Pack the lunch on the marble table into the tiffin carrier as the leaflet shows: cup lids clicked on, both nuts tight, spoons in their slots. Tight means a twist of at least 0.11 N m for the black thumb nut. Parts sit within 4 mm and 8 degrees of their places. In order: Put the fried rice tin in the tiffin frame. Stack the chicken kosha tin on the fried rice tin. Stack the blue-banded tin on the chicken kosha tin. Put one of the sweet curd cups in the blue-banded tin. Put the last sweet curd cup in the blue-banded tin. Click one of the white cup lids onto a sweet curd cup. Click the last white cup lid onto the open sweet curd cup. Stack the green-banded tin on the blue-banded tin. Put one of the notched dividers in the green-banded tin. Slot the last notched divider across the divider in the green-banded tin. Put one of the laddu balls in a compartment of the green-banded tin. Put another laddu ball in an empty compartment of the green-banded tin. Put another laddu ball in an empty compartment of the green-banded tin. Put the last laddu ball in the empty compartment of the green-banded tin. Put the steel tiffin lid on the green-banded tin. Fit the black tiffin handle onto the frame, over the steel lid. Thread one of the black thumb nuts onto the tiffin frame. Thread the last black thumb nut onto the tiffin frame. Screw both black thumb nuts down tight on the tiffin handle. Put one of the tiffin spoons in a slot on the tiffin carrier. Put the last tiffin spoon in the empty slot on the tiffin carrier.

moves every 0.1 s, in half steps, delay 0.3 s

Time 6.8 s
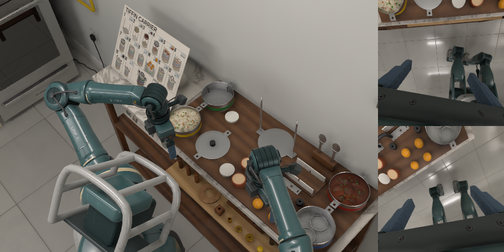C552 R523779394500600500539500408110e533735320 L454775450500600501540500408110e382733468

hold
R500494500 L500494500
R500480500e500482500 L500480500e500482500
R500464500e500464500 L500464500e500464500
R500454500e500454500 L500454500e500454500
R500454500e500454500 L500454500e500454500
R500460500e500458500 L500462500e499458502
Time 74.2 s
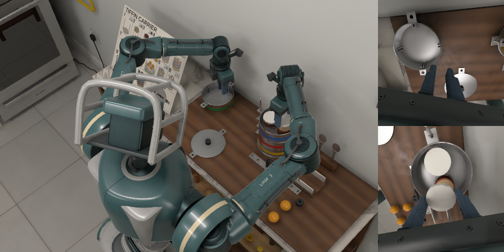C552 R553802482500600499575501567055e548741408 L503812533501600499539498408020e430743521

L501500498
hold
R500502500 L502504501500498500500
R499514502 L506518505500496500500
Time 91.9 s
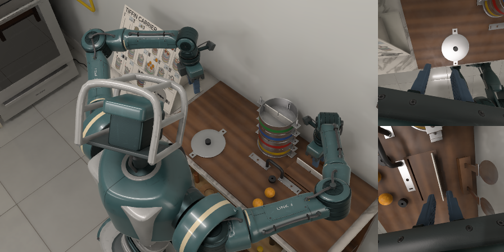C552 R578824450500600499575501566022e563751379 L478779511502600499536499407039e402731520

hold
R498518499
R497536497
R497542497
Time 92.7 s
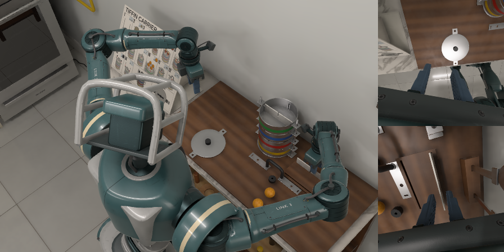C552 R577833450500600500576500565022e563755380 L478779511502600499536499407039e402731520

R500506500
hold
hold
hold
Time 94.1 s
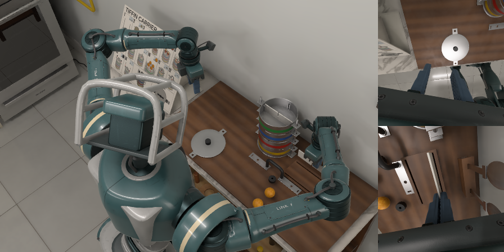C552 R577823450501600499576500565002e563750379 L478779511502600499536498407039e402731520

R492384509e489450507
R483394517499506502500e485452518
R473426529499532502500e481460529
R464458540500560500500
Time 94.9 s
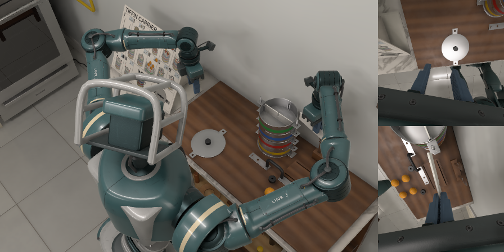C552 R572781456500600499589500547002e559730382 L478779511502600499536499407039e402731520

R444500560499576502500e464488558
R444500560502576501500
R447504557502576501500
R451510552500576500500
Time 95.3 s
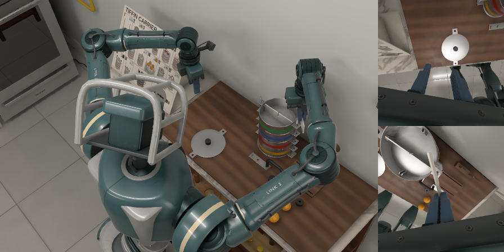C552 R561780468500600499600500493002e554729394 L478779511502600499536499407039e402731520

R460526545500562500500
R468542535500546500500
R481552523502526501500e489518522
R491548511
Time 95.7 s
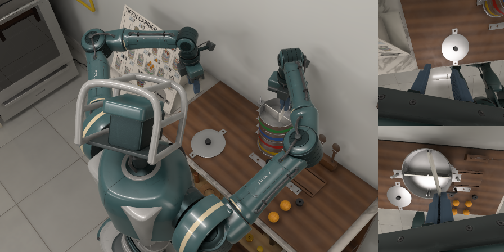C552 R550781480500600499581500442002e546728405 L478779511502600499536499407039e403731520

R497530503
hold
hold
hold
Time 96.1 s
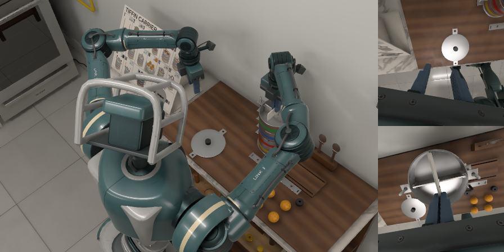C552 R545791485499600499567500425002e544732411 L478779511502600499536499407039e403731520

R500502503498500499500
R502506504
R500506503500502497500
hold
hold
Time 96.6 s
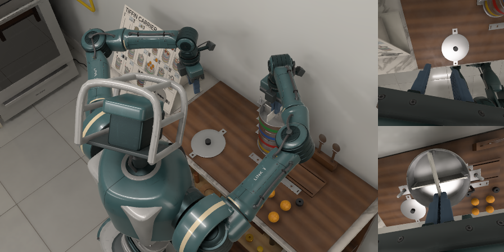C552 R545792486499600499567500426002e544733411 L478779511502600499536499407039e402731520

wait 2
R501504498
R501510498
R500512500
R500512500
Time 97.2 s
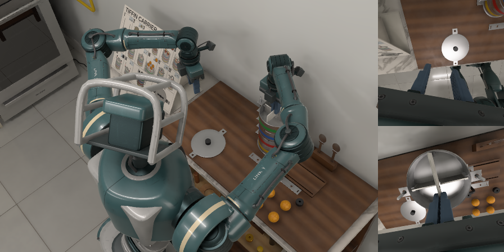C552 R545793486501600499566499425002e543733411 L478779511502600499536499407039e402731520

R500512500
R500500500
hold
hold
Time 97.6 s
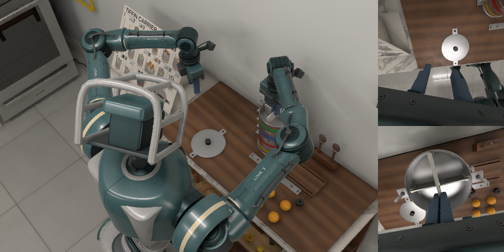C552 R546795486501600499566499425002e544734411 L478779511502600499536499407039e402731520

hold
hold
hold
hold
hold
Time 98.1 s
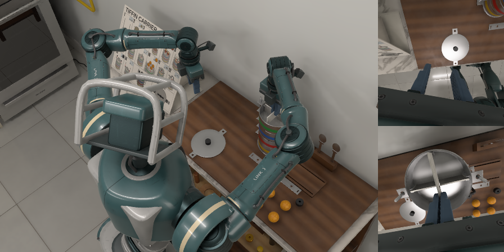C552 R545795486501600499566499425002e544734411 L478779511502600499536499407039e402731520

R500502503
hold
R500502503
R500500500
R500500497
R500500494
R500500494
R501500498
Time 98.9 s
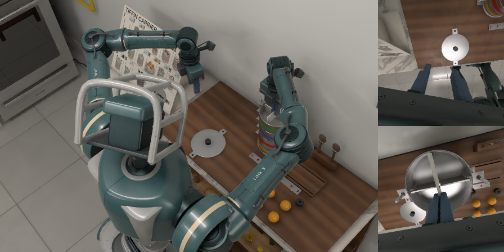C552 R546795486501600499566499425002e543734412 L478779511502600499536499407039e402731520

R500502503
R500506503
R499508502
R500510500
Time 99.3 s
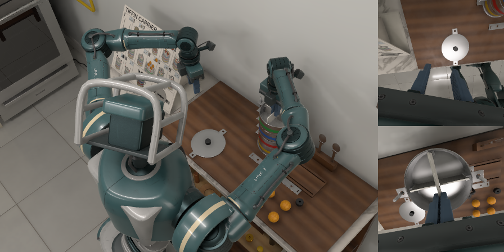C552 R546795485501600499566499425002e544734411 L478779511502600499536499407039e402731520

R500512500
R500512500
R500510500
R500510500
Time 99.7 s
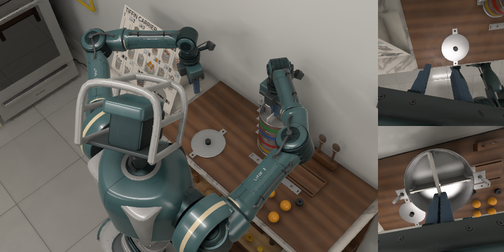C552 R545796486501600499566499425002e544735411 L478779511502600499536499407039e402731520

R500512500
R500500500500500500500
R502492501500500500500
R500492500
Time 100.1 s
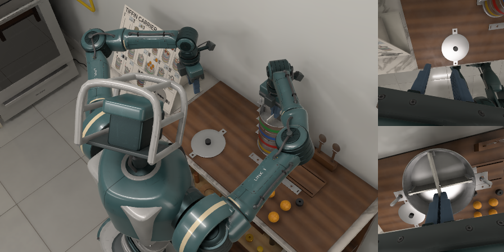C552 R545798486501600500566499425002e544736411 L478779511502600499536499407039e402731520

hold
hold
hold
hold
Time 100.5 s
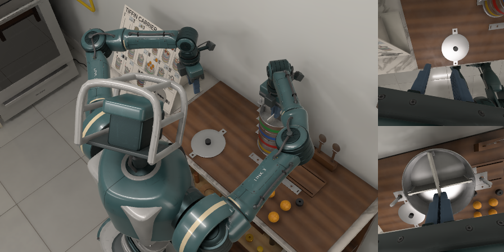C552 R545798486501600499566499425002e544736411 L478779511502600499536499407039e402731520

R501500498
R503502500
R506502500
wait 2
R497500500
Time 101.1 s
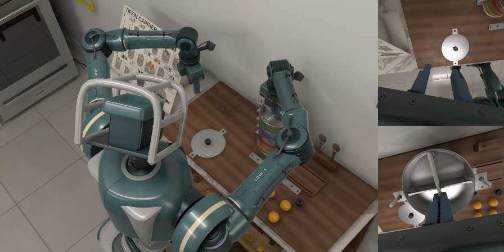C552 R546798486501600499566499425002e544736411 L478779511502600499536499407039e402731520

R494500500
R492500501
hold
R500502500
R503504500
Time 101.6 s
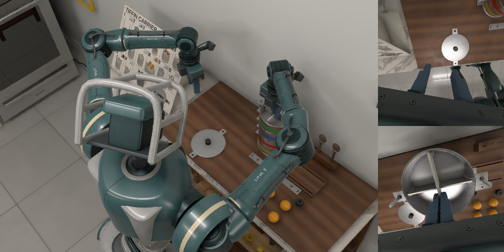C552 R546798486501600499566499425002e544736411 L478779511502600499536499407039e402731520

R503508500
R501510498
R501510498
R500510500
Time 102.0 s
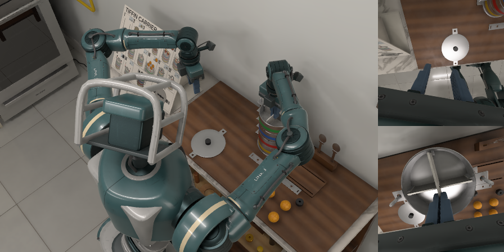C552 R545799486501600499566499425002e544736411 L478779511502600499536499407039e402731520

R500510500
R500510500
R500510500
R500510500
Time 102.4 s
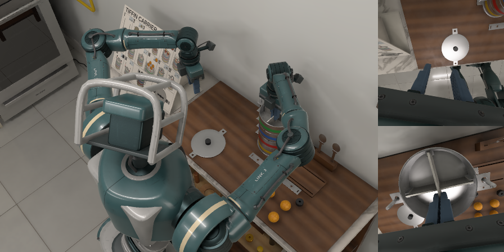C552 R545801486501600499566499425002e545737411 L478779511502600499536499407039e402731520

R500510500
R500512500
R500500500500500500500
hold
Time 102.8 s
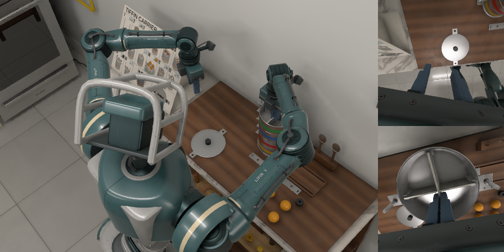C552 R545802486500600499566499425002e545738411 L478779511502600499536499407039e402731520

hold
hold
hold
hold
R502500501500500500512
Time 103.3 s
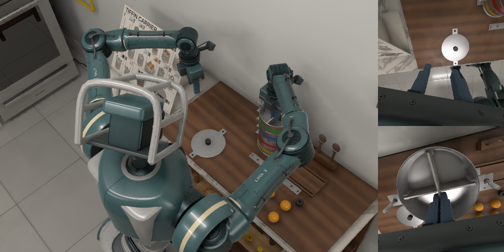C552 R545802486500600499566499425002e545738411 L478779511502600499536499407039e402731520

hold
hold
hold
hold
hold
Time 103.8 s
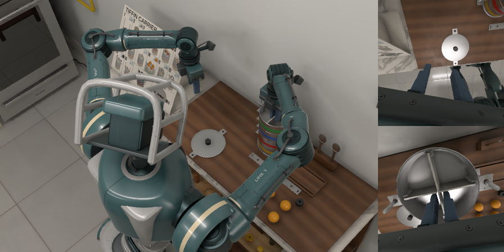C552 R546802486500600499566499425014e545739412 L478779511502600499536499407039e402731520

L506504492500496500508
L521516476500488500500
R500490500 L538530451500480500500
R500466500 L558542428500470500500
R502438491500498500500 L569550415500464500500e592488496
R507414477 L573554407500460500500e601490491
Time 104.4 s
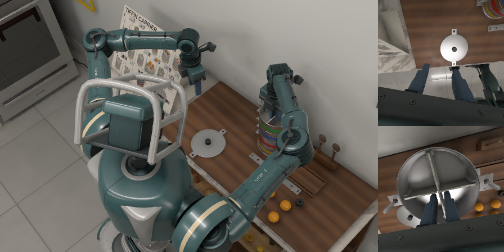C552 R545802486500600499566499425014e545739412 L479781509502600499540498408047e404731521

R516416453500494500500 L574554406500460497500e609496482
R527446418500490500500 L574556408500460497500e613504475
R537478390500488500526 L574556408498458499500e611510468
R542492379500486500500 L576554407498458499500e611514458
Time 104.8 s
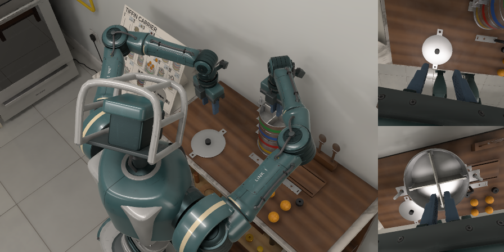C552 R546791484500600499567499425014e545733409 L493791492502600500561499421047e423729520

R541494380499486502500 L576554407498460499500e608516450
R541492380497486500500 L574554408500460497500
R541492380497486500500e525500383 L576554410500460497500
R539494379500486500500e517504378 L577554408500460497500
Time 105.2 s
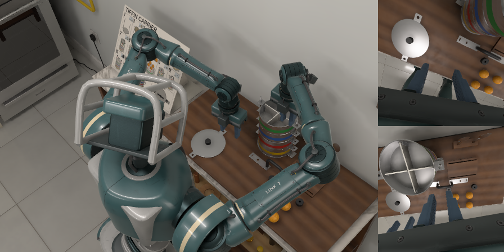C552 R553783463501600500573499431025e556727388 L508802472502600499582498442047e446731513

R539494379500486500500e508510379 L576554407498460499500
R542492379497486500500e500518382 L574554408500460500500
R541492380497486500500e492522389 L564552424501466498500
R540494382497486500500e485526391 L543550450500478497500
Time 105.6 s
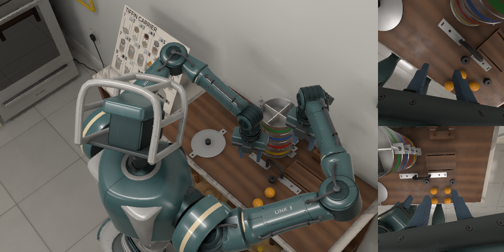C552 R561781438501600500579499439040e562727363 L523814453502600499595498468047e467736499

R536494395499488502500 L523538475500488497500
R527496421500492500500 L508520494
R518498450498494499500 L503506500
R508498475
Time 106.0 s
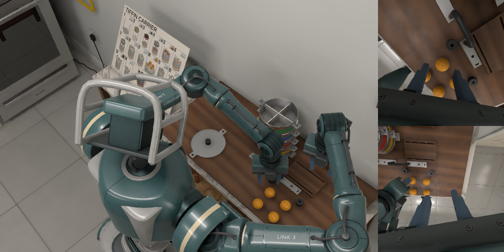C552 R569779413501600500585499447040e560731339 L536825437501600500600498491047e481745482

hold
hold
hold
L499516502498500499500
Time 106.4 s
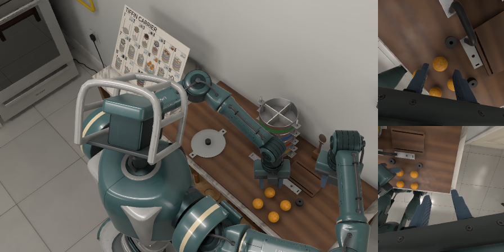C552 R573778401501600500587499451040e557735328 L537828436502600500600498493047e482747481

L499534502
L499542502
L500536500
L498532499
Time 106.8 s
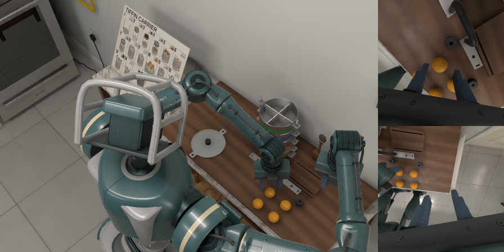C552 R573778401501600499587499451040e557735329 L537830436503600499600497493047e481748481

L500526500500500500482
L500516500
L500506500
hold
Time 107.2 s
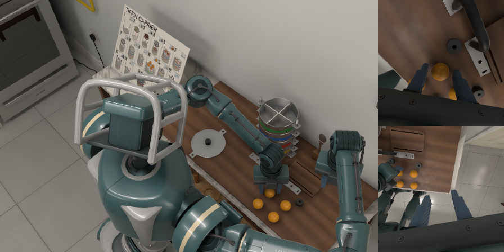C552 R573778401501600499587499451040e557735329 L537837436503600499600497493047e482753480

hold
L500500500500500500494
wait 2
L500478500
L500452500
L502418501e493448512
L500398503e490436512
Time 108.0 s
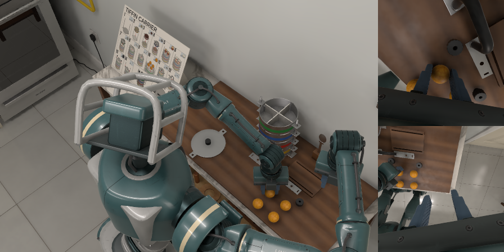C552 R573779401501600499587499451040e557735329 L537839436503600499600497493034e482754480

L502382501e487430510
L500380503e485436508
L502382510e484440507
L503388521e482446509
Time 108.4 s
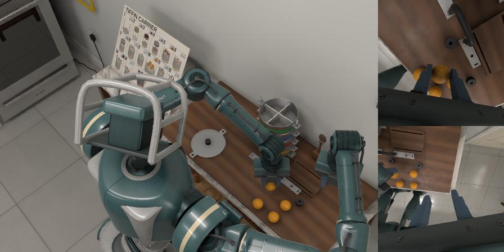C552 R573779401501600499587499451040e557735329 L537823436503600499600497493034e481745482

L510404550e477458518
R499504502500500500508 L515428581499498502500e474474528
R485516508500496500500 L520458603
R469532515500492500500 L523482616
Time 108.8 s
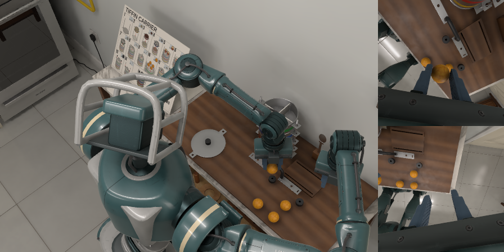C552 R573778401501600499587499451040e557735329 L537798438503600499600497493034e477732484

R447552526500486500500 L523494619
R430568533500482500500 L523496619
R421578535499478502500e513502532 L523496619500498500500
R418580535499478502500 L521496617
